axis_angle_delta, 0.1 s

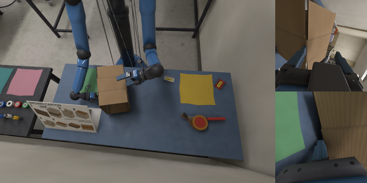R 539 -179 23, 0 85 -53, 0 53 85, 0. L 539 27 313, 0 -90 -43, 0 -43 90, 94. Base. Camera 894 133 1067, -35 -3 -94, 7 100 -6

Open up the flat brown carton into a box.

right position: 0.0 0.0 0.0; rotation: 0.79 0.51 -0.34 0.1; gripper: 0.0
left position: -0.1 1.0 -0.1; rotation: -1.00 0.09 0.00 1.1; gripper: 9.4
base: 0.0 0.0 0.0
